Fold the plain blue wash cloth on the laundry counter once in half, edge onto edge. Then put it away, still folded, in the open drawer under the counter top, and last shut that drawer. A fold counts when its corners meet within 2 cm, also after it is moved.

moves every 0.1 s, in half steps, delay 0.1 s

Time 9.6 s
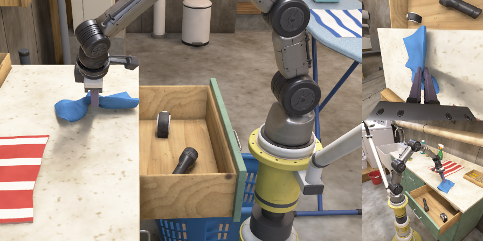C530 R454633494488582555508556418005e520539470

R518522464541506499500
R514520468535506500500
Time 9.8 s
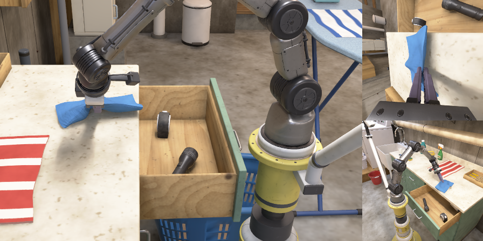C530 R456635491490572568507569428005e516543464

R512516477526504501500
R506508487514502501500
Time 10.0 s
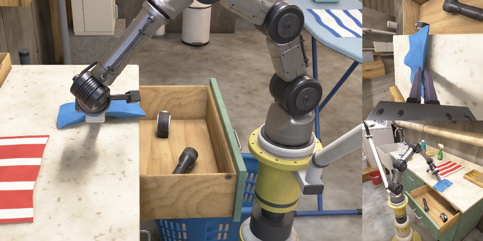C530 R458637487492562578506578438005e513548457

hold
hold
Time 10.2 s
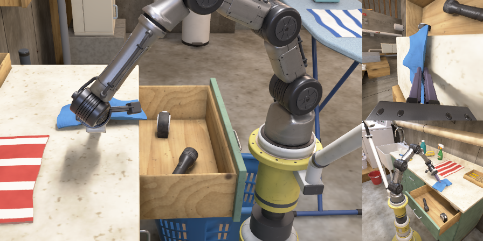C530 R459638485492557582505582443005e511551454

hold
hold
R502490487497500499517
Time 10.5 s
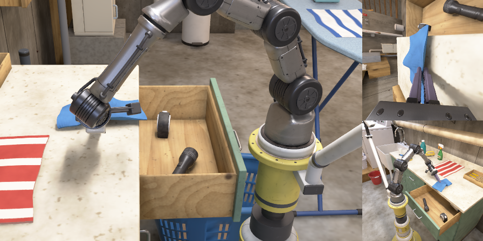C530 R459638485493557582505582443005e511551454

R504478472495500499500
R504468460490502499500
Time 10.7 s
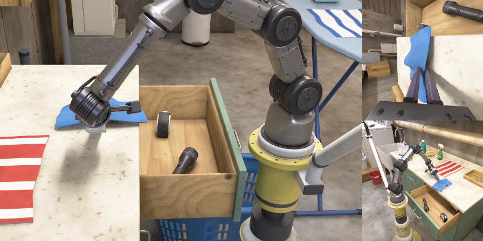C530 R459636483493558581505581442020e512550454

R506464459486504499500
R513468478478514499500
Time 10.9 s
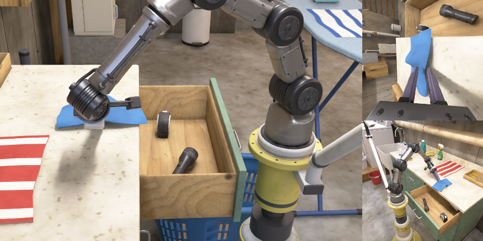C530 R459633479494562578505579438022e514548454

R519474505467524499500
R526474524454534502500
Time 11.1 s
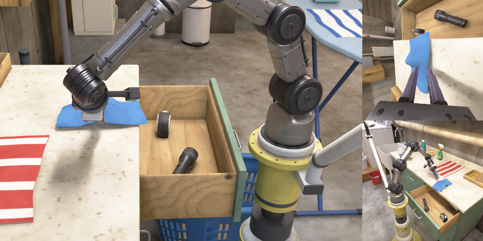C530 R461630477499569572501572431022e516545455

R531470533445544505500
R529474536442548512500
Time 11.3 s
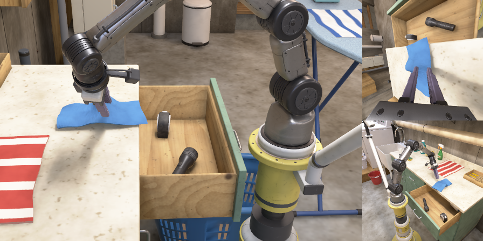C530 R464626480507582557489558419022e519540461

R523482535442550516500
R515494533445552521500
